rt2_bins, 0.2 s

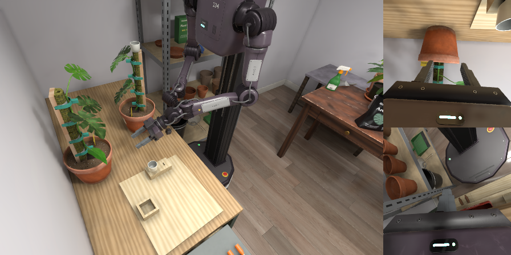R 224 -88 815, -44 -23 -87, 36 84 -40, 0. L 581 121 943, 89 -7 -45, 9 100 1, 61. Base. Camera 780 789 1665, -45 -58 -68, -83 55 8

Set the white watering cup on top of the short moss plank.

0 128 128 128 128 128 128 254 105 153 116 128 128 137 113 128 128 128
